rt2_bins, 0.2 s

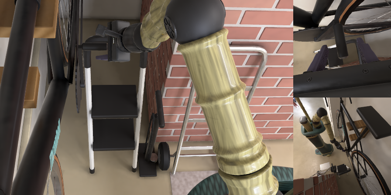R 363 -551 1203, 54 -47 -69, 0 -82 57, 64. Camera 354 170 2014, -12 -54 -83, -99 7 10

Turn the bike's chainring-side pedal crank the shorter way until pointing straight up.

0 112 141 146 128 128 128 107
